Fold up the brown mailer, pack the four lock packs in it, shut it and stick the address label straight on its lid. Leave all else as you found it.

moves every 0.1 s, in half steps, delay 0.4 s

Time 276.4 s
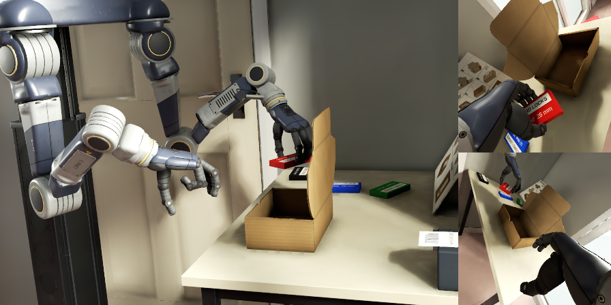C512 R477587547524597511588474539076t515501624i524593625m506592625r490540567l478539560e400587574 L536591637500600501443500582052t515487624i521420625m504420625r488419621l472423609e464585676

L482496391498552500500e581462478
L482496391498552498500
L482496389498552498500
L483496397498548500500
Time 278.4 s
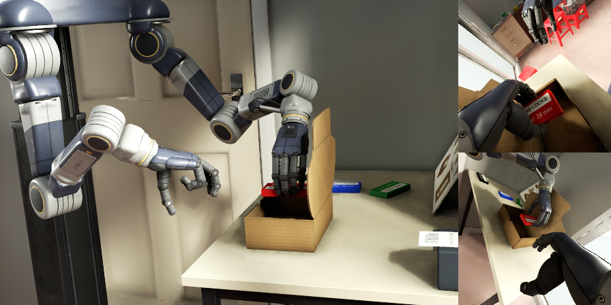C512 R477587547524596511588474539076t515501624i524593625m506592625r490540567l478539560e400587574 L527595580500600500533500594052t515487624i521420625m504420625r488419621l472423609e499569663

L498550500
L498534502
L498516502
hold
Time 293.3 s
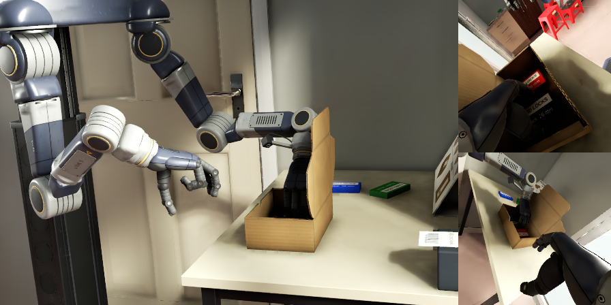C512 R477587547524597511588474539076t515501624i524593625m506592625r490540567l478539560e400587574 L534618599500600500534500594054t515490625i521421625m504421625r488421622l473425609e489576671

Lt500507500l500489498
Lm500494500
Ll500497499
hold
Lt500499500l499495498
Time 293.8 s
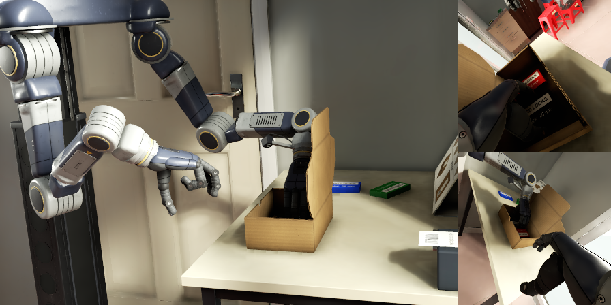C512 R477587547524597511588474539076t515501624i524593625m506592625r490540567l478539560e400587574 L534619599500600500534500594069t515496625i521413626m504413626r488412622l472413610e489576671

L498486500
L498466500
L500446500
L498428502e524484505
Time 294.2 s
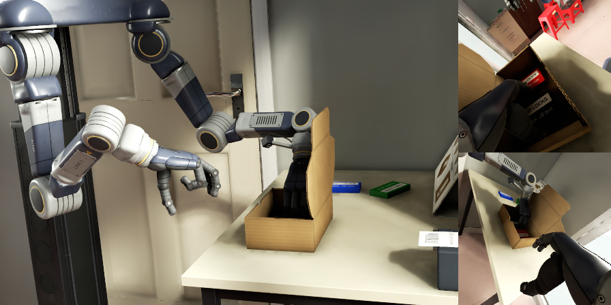C512 R477587547524597511588474539076t515501624i524593625m506592625r490540567l478539560e400587574 L534619599500600500534500594078t515500625i521407625m504407626r488407622l473408608e489576671

L496414504
L492410508500498500500
L481420525500494500500
L466442548500488500500
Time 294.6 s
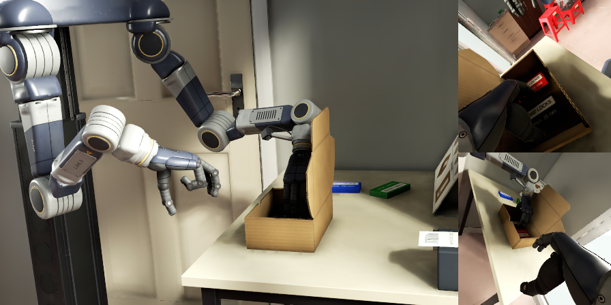C512 R477587547524597511588474539076t515501624i524593625m506592625r490540567l478539560e400587574 L534612599500600500534500594077t515499625i521407625m504407626r488407622l473409608e490575671

L451466569500482502500
L438482585500478502500
L450492571502482500500
L476498533502492500500
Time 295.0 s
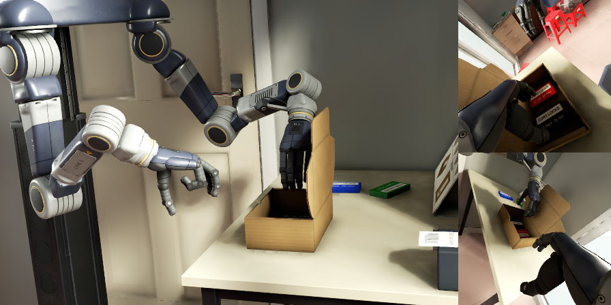C512 R477587547524597511588474539076t515501624i524593625m506592625r490540567l478539560e400587574 L533593602501600500532500595077t515499625i521407625m504407626r488407622l473409608e493573674

hold
hold
L498500500500500502500
hold
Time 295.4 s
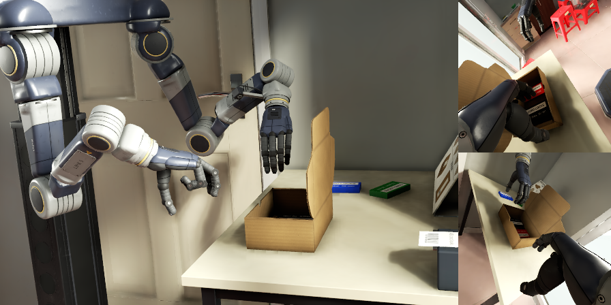C512 R477587547524596511588474539076t515501624i524593625m506592625r490540567l478539560e400587574 L522588617501600500518500598077t515499625i521407625m504407626r488407622l473409608e478580679

hold
hold
B501500502
B506498511
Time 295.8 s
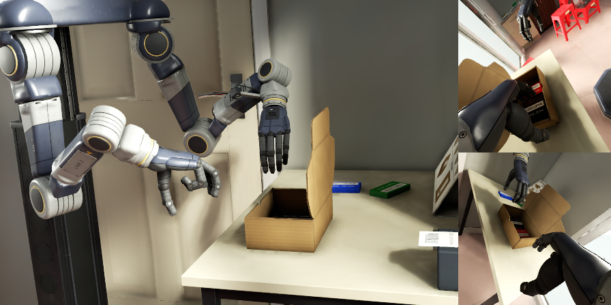C512 R477587547524597511588474539076t515501624i524593625m506592625r490540567l478539560e400587574 L521588618500600500517500599077t515499625i521407625m504407626r488407622l473409608e478580679

B515494528
B523491544
B528489552
B528490551
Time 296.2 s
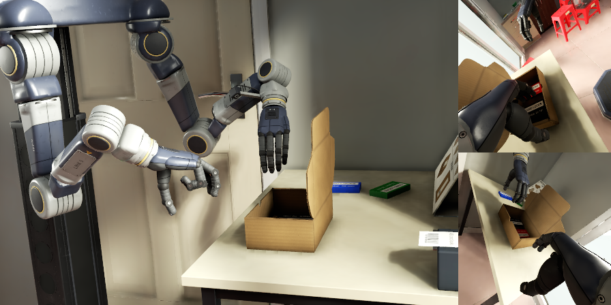C512 R477587547524596511588474539076t515501624i524593625m506592625r490540567l478539560e401587574 L521588618500600500517500599077t515499625i521407625m504407626r488407622l473409608e478581679

B522492542
B513495525
hold
hold
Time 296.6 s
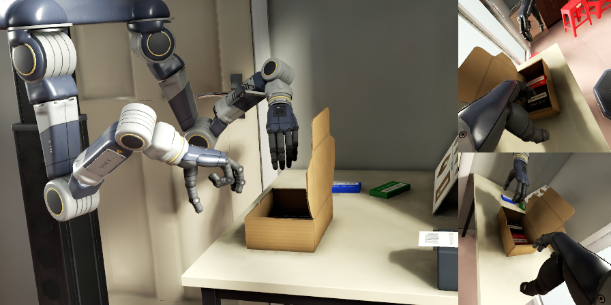C512 R493587548522596514583474549076t515501624i524593625m506592625r490540567l478539560e414587566 L528588625500600500505500600077t515499625i521407625m504407625r488407622l473409608e478580679

hold
hold
hold
hold
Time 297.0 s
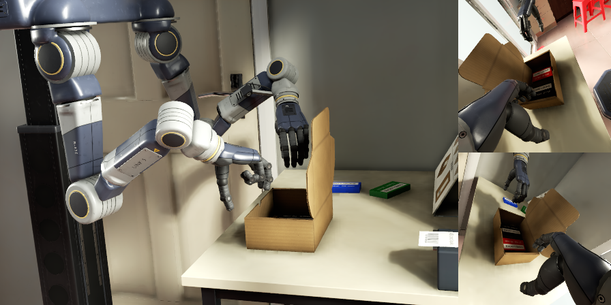C512 R505587551521597516579474556076t515501624i524593625m506592625r490540567l478539560e423587561 L533588629500600500496500600077t515499625i521407625m504407626r488407622l473409608e477581680

hold
hold
hold
hold
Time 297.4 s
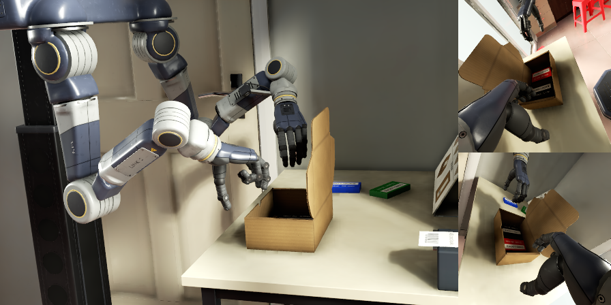C512 R504587551521597516579474556076t515501624i524593625m506592625r490540567l478539560e423587561 L532588630500600500496500600077t515499625i521407625m504407626r488407622l473409608e478580680

L533502533500508500500
L569506567500516500500
L583506580500518500500
L581504579500520500500
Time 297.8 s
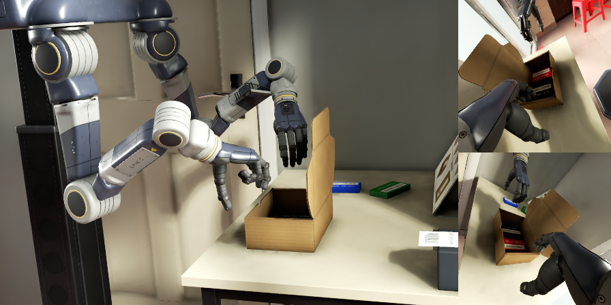C512 R504587551521596516579474556076t515501624i524593625m506592625r490540567l478539560e423587561 L532588630500600500497500600077t515499625i521407625m504407626r488407622l473409608e478581680

L577504577500520498500
L577504577500518498500
L577504577500518498500
L576508572500518498500
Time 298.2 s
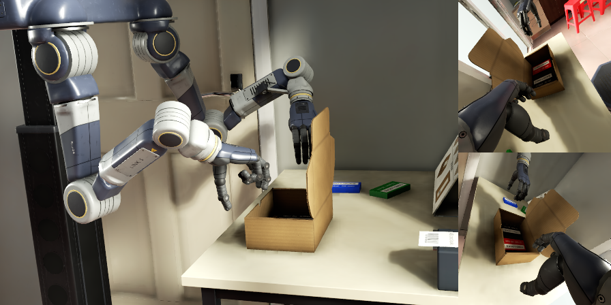C512 R504587551521597516579474556076t515501624i524593625m506592625r490540567l478539560e423587561 L545590641499600500506500600077t515499625i521407625m504407625r488407622l473409608e487575685

L558530557500514498500
L539546538502510498500
L517534519
hold
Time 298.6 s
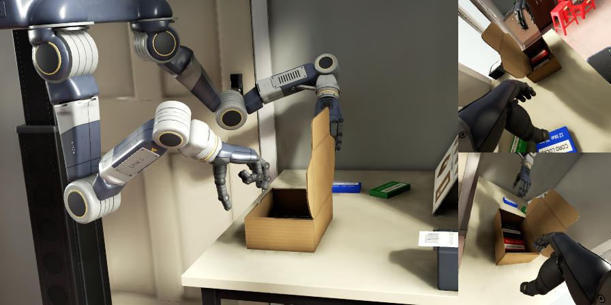C512 R504587551521596516579474556076t515501624i524593625m506592625r490540567l478539560e423587561 L563591658500600499521501598077t515499625i521407625m504407625r488407622l473409608e501562691

hold
L496498499500500500500
hold
hold
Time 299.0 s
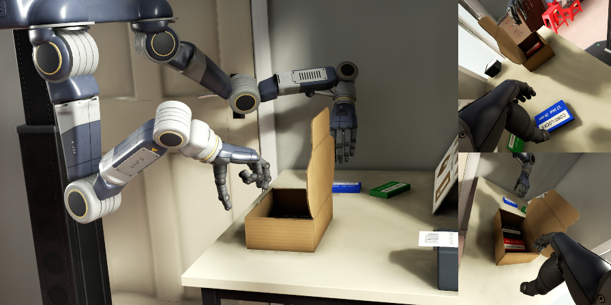C512 R504587551521597516579474556076t515501624i524593625m506592625r490540567l478539560e423587561 L573598668500600500529500596077t515499625i521407625m504407625r488407622l473409608e509553691

hold
hold
hold
L496498497
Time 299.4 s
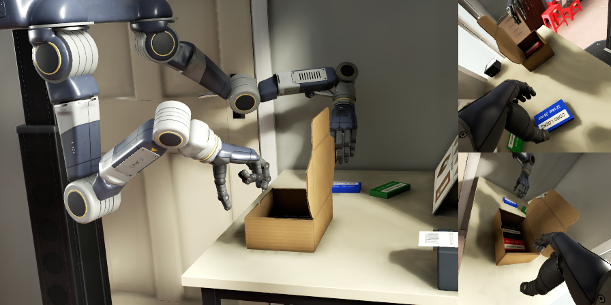C512 R504587551521597516579474556076t515501624i524593625m506592625r490540567l478539560e423587561 L573598668500600500529500596077t515499625i521407625m504407625r488407622l473409608e509553691

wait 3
L494532499
L492566501
L492574501
L496564499
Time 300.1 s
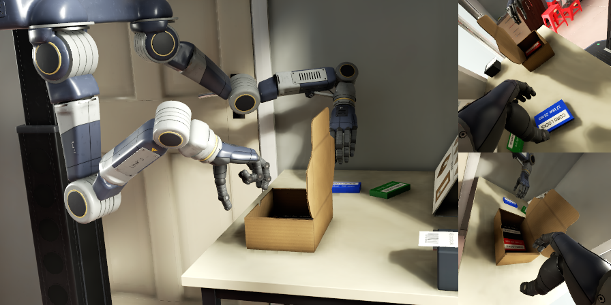C512 R504587551521597516579474556076t515501624i524593625m506592625r490540567l478539560e423587561 L572598668500600500529500596077t515499625i521407625m504407625r488407622l473409608e509553691

L496554497
L496542499
L496522499
L498504500
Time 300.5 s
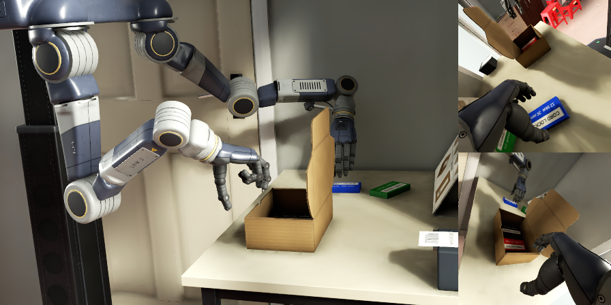C512 R504587551521597516579474556076t515501624i524593625m506592625r490540567l478539560e423587561 L572610668500600500529500596077t515499625i521407625m504407625r488407622l473409608e508555689

L498498500
hold
Lt500496500i500504500m500504500r500503500l500505501
Lt500489500i500512500m500512500r500511500l500512501
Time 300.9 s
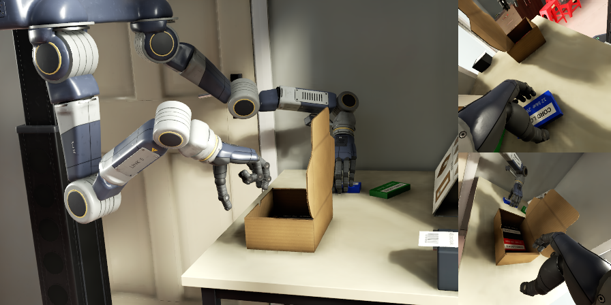C512 R504587551521597516579474556076t515501624i524593625m506592625r490540567l478539560e423587561 L571619668500600500529500596077t515499625i521407625m504407625r488407622l473409608e508556687

Lt500489500r500511500
Lt500489500i500511500m500512500r500511500
Lt500491500i500505500m500505500r500505500l499500499
Lt500501500i500501500m500500499r500506500l499501500
Lt500492499i500503499m500501499r500502500
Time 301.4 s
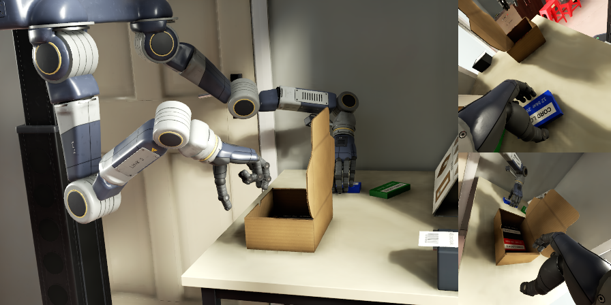C512 R504587551521597516579474556076t515501624i524593625m506592625r490540567l478539560e423587561 L571619668500600500529500596069t515496625i521412626m504411626r488410622l473415610e508556687

Lt501484498i500507499m500504499
Lt501477497i500510499m500506499r500502499
hold
Lt500478497i500514499m500508499l501503500
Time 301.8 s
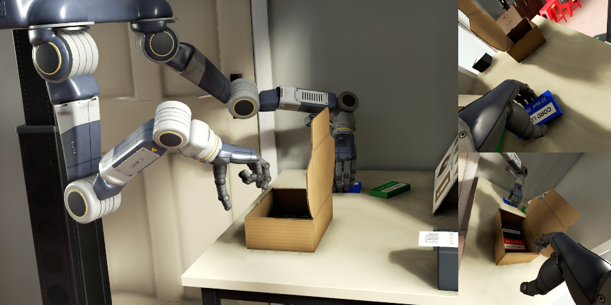C512 R504587551521597516579474556076t515501624i524593625m506592625r490540567l478539560e423587561 L571619668500600500529500596055t515489625i521420626m504419626r488420622l472421609e508556687

hold
hold
Lt500478496i500513498
hold
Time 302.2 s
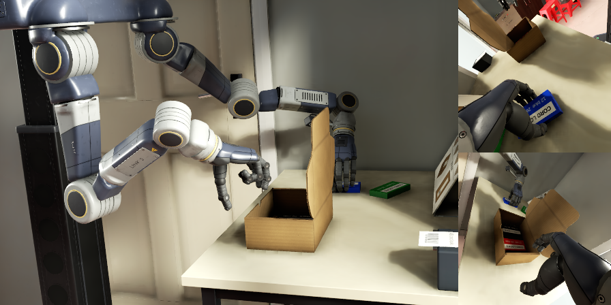C512 R504587551521597516579474556076t515501624i524593625m506592625r490540567l478539560e423587561 L571619668500600500529500596053t516487624i521420625m504420625r487420622l472422610e508556687

hold
L498460500e496496516
L498422500
L496408499
L492412497
L481422489
L465432476
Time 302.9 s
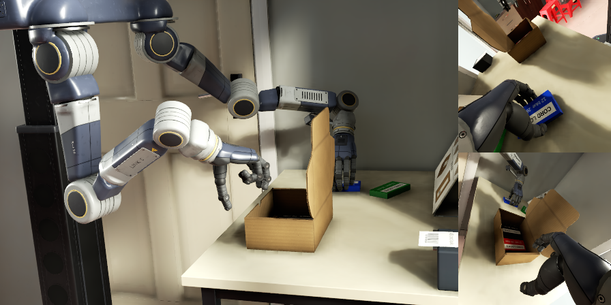C512 R504587551521597516579474556076t515501624i524593625m506592625r490540567l478539560e423587561 L571616668500600500529500596052t515488624i521421625m504421625r487420621l473425610e508556689

L441448461e466532509
L421462447e453536517
L410472438500502500500e449528529
L408480429e454516533
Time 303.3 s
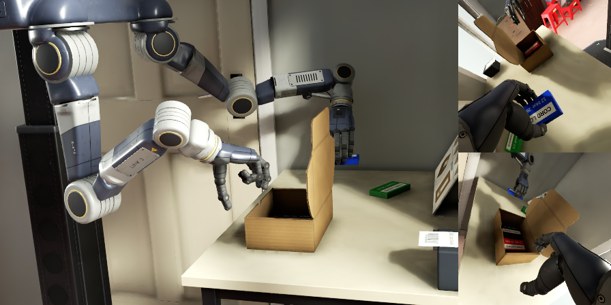C512 R504587551521597516579474556076t515501624i524593625m506592625r490540567l478539560e423587561 L570597667500600500529500596052t515488624i521421625m504421625r487420621l473425610e506555692

L417488418e467512519
L431492410498502502500e483518493
L447496401e500518474
L460500395
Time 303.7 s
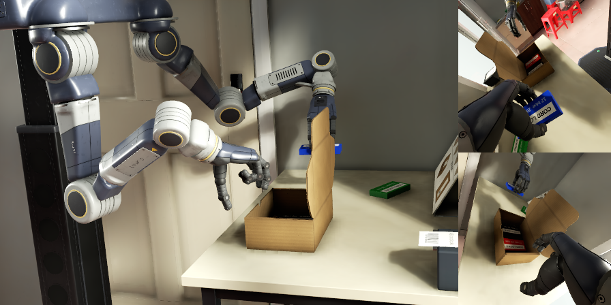C512 R504587551521597516579474556076t515501624i524593625m506592625r490540567l478539560e423587561 L554588656501600501529499596052t515488624i521421625m504421625r487420621l473425610e496563697

L470504390
L475506389498502500500
L477506387
L479506387500502500500
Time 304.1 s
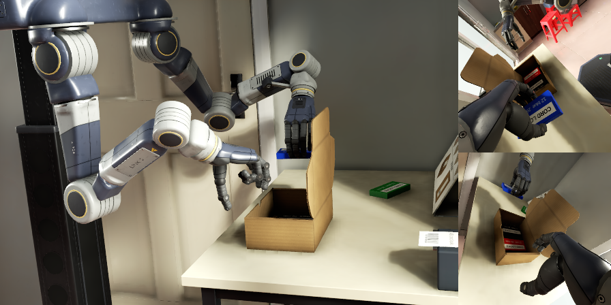C512 R504587551521597516579474556076t515501624i524593625m506592625r490540567l478539560e423587561 L539586637501600500530500595052t515488624i521421625m504421625r487420621l473425610e492566697

L479506387
L479506387
L479506389498500500500
L480504396
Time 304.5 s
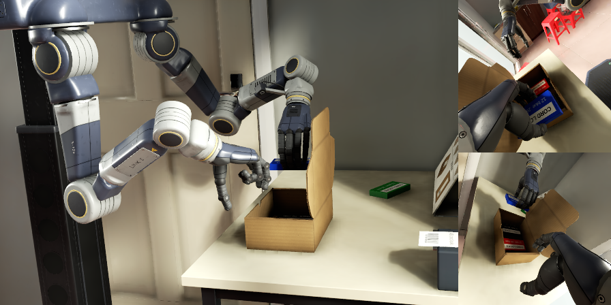C512 R504587551521597516579474556076t515501624i524593625m506592625r490540567l478539560e423587561 L533587612500600500531500595052t515488624i521421625m504421625r487420621l473425610e497568686

L488502435
L495500481
hold
Lt499477496
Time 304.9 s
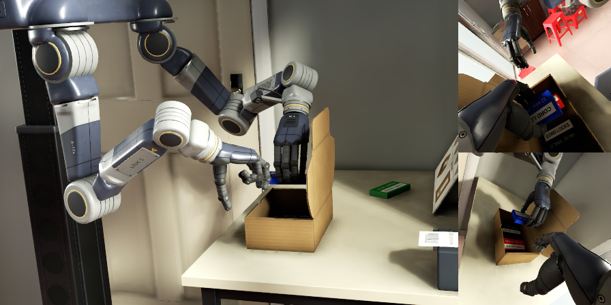C512 R504587551521597516579474556076t515501624i524593625m506592625r490540567l478539560e423587561 L529589587499600501532499595052t515488624i521421625m504421625r487420621l473425610e505565672

hold
hold
L500500500
L502500502
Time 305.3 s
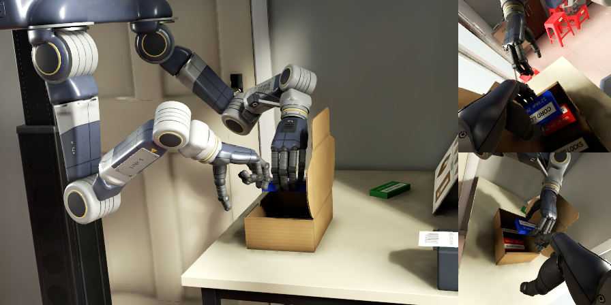C512 R504587551521596516579474556076t515501624i524593625m506592625r490540567l478539560e423587561 L527589579500600500532500595052t515488624i521421625m504421625r487420621l473425610e507564667

hold
hold
hold
L498530502500502500500
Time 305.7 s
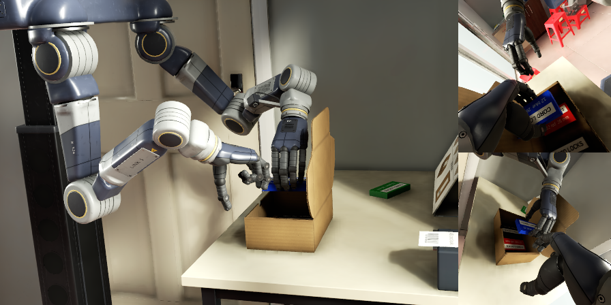C512 R504587551521596516579474556076t515501624i524593625m506592625r490540567l478539560e423587561 L527590579500600500532500595052t514487624i521421625m504420625r487420621l473425610e507564667

L498562502
L498570502
L498566502
L498562502t501478496i499512498m501508498
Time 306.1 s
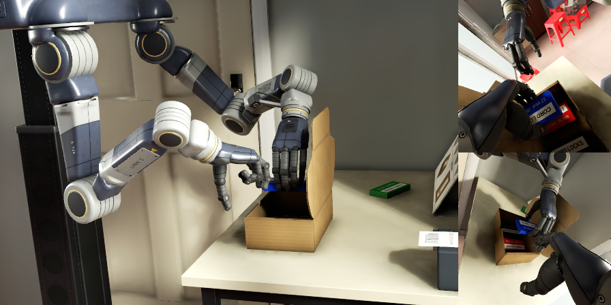C512 R504587551521596516579474556076t515501624i524593625m506592625r490540567l478539560e423587561 L527590579500600500532500595052t514487624i521421625m504420625r487420621l473425610e507564667

L498554502e488510502
L498540500
L498528500
L498514502
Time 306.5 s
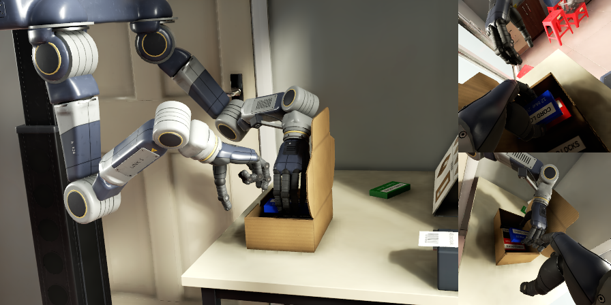C512 R504587551521597516579474556076t515501624i524593625m506592625r490540567l478539560e423587561 L527604579499600500533500594052t514487624i521421625m504420625r487420621l473425610e502569667

hold
hold
hold
hold
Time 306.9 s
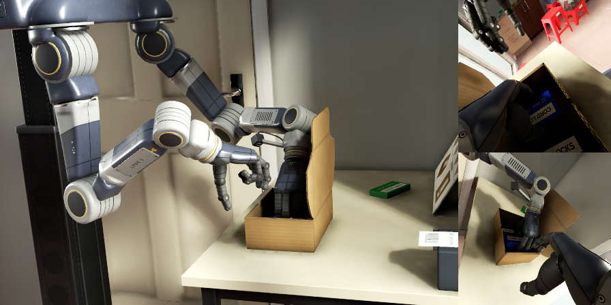C512 R504587551521596516579474556076t515501624i524593625m506592625r490540567l478539560e423587561 L527614579500600500533500594052t514488624i520421625m504421625r487420621l473425610e499571667

Lt501483498i500509499m500506499r501502500
Lt500494500i500503500m500502500r500501500
Lt500501500i500499500m500499500r500499500l500499500
Lt500502500i500498500m500498500r500498500l500497500
Lt500503500i500497500m500496500r500496500l500496500
Lt500503500i500496500m500496500r500495500l500495500
Lt500510500i500488500m500489500r500488500l500487499
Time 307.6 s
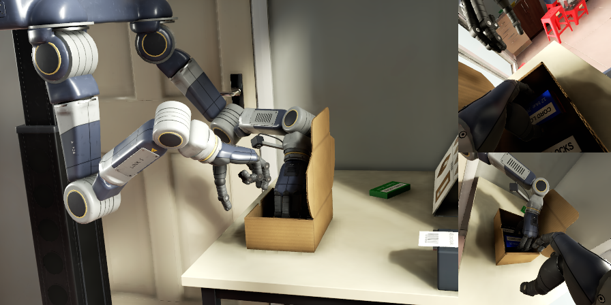C512 R504587551521596516579474556076t515501624i524593625m506592625r490540567l478539560e423587561 L527614579500600500533500594054t515489624i521421625m504420625r488420621l473425610e499571668

Lt500508500i500490500r500490500l500488499
Ll500491498
Ll500495498
hold
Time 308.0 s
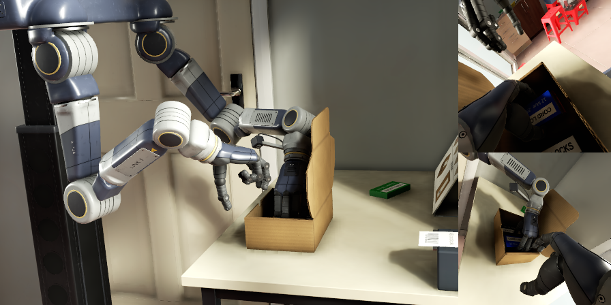C512 R504587551521596516579474556076t515501624i524593625m506592625r490540567l478539560e423587561 L527614579500600500533500594061t515492624i521417625m504416625r487416621l473420610e499571668

hold
L498496500
L498478500t500499500
L498456500
L500434502
L499420504
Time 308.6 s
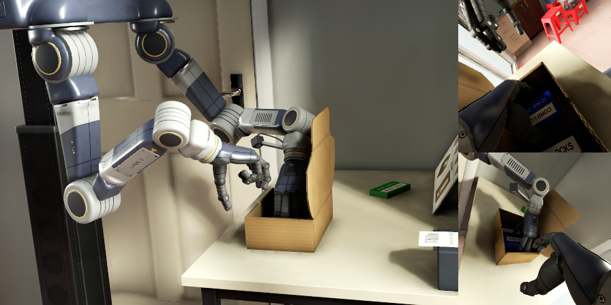C512 R504587551521596516579474556076t515501624i524593625m506592625r490540567l478539560e423587561 L527614579500600500533500594077t515500624i521408625m504408625r487407621l473409608e499571668

L502418516500496500500
L505426533500492500500e515484523
L510450566500486500500e493498543
L515474597500478500500e467516560
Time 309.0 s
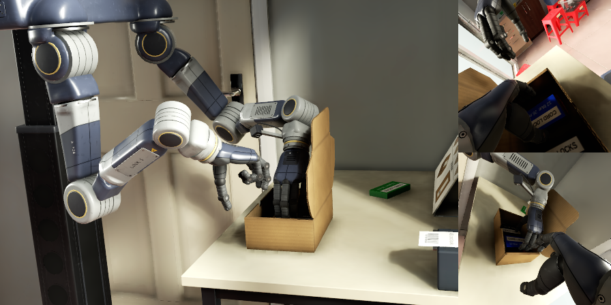C512 R504587551521596516579474556076t515501624i524593625m506592625r490540567l478539560e423587561 L527605579500600500533500594077t515499624i521408625m504408625r487407621l473408608e501569668

L519490614500474500500
L520496620500474500500
L522496623502472502500
L522498621502472502500
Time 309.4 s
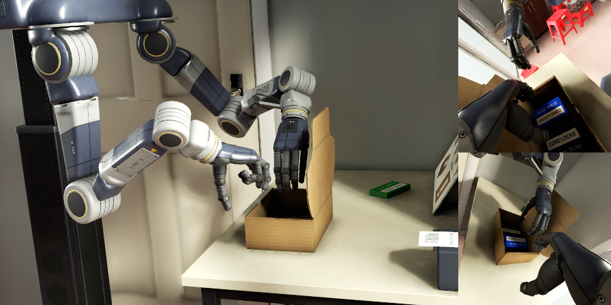C512 R504587550521596516579474556076t515501624i524593625m506592625r490540567l478539560e423587561 L529590587500600500527500596077t515499624i521408625m504408625r487407621l473408608e503567673

L524498619502472500500e450512537
L529498614502472500500e463504533
L541500599502474500500e480496527
L556502583502474500500
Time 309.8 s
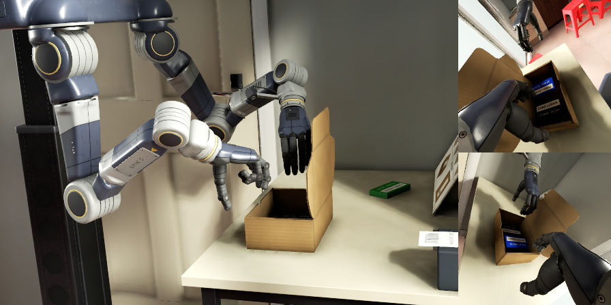C512 R504587551521596516579474556076t515501624i524593625m506592625r490540567l478539560e423587561 L534588613500600499506501600077t515499624i521408625m504408625r487407621l473408608e490573686

L575502562502472500500
L590502544500472500500
L603504528500472498500
L613506515500472498500
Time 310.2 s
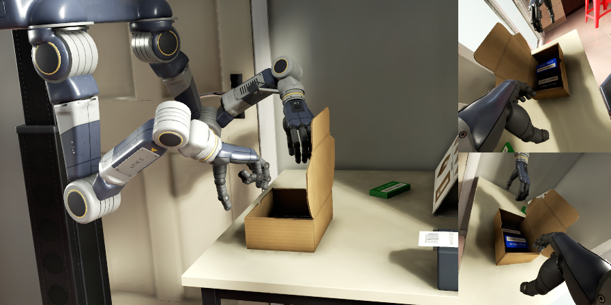C512 R504587551521596516579474556076t515501624i524593625m506592625r490540567l478539560e423587561 L541588638500600499485501599077t515499624i521408625m504408625r487407621l473408608e480575693

L620506506500472498500
L623504505500470498500e573448487
L623504505500472498500
L616510506500472498500
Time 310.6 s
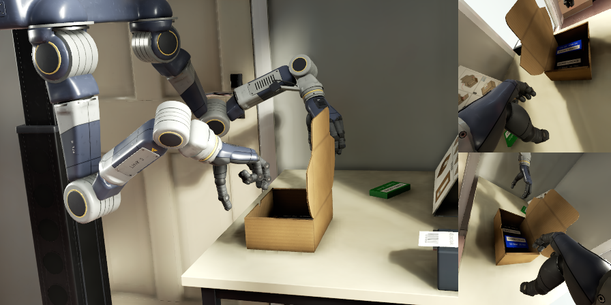C512 R504587551521597516579474556076t515501624i524593625m506592625r490540567l478539560e423587561 L561589649500600500464500593077t515499624i521408625m504408625r487407621l473408608e488569695

L594530504502478498500
L566546502503484496500
L533534499
hold
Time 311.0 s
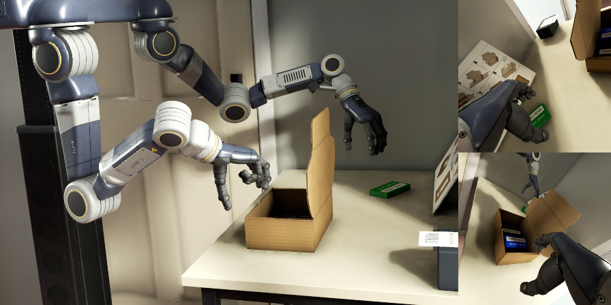C512 R504587551521597516579474556076t515501624i524593625m506592625r490540567l478539560e423587562 L588591651499600499445500583077t515499624i521408625m504408625r487407621l473408608e504558692

hold
hold
hold
L498500500500498500500
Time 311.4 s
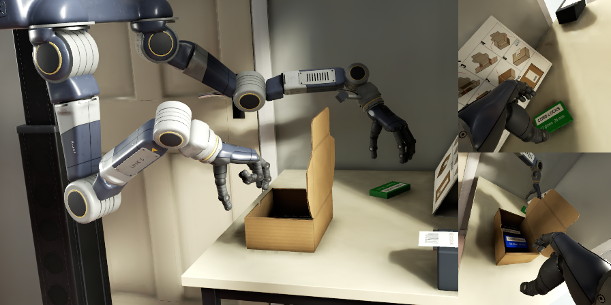C512 R504587551521597516579474556076t515501624i524593625m506592625r490540567l478539560e423587562 L604598651499600500435500576077t515499624i521408625m504408625r487407621l473408608e513551685

L498518500
L496550501
L493570503
L496568501
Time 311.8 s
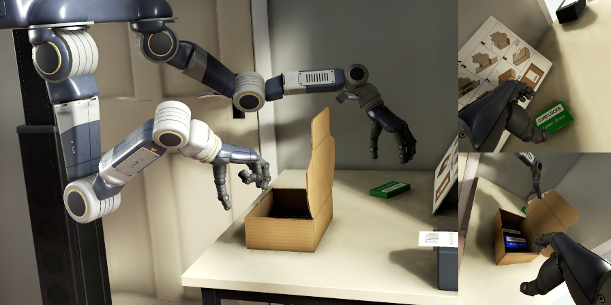C512 R504587551521597516579474556076t515501624i524593625m506592625r490540567l478539560e423587562 L604598651500600500435500576077t515499624i521408625m504408625r487407621l473408608e513551685

L496558499
L496550499
L496534499
L496512499
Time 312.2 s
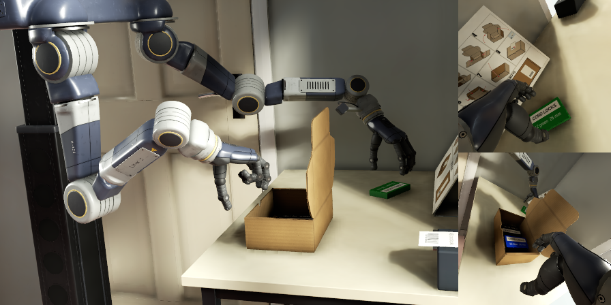C512 R504587551521597516579474556076t515501624i524593625m506592625r490540567l478539560e423587562 L604608652500600500434500575077t515499624i521408625m504408625r487407621l473408608e512553683

hold
L498498502
hold
hold
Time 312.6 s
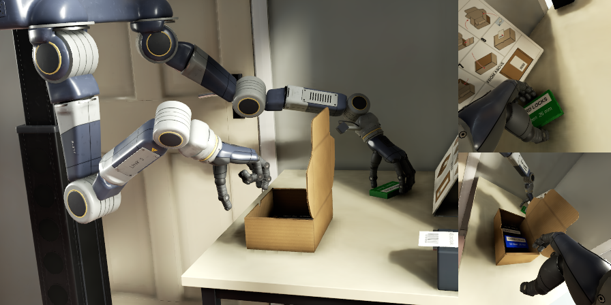C512 R504587551521597516579474556076t515501624i524593625m506592625r490540567l478539560e423587562 L603619652500600500434500575077t515499624i521408625m504408625r487407621l473408608e513554679

Lt500491500i500508500m500508500r500509500l499509501
Lt500488500i500512500m500512500r500512500l499513501
Lt500488500i500511500m500512500r500512500
Lt500489500i500511500m500511500r500510500l500503499
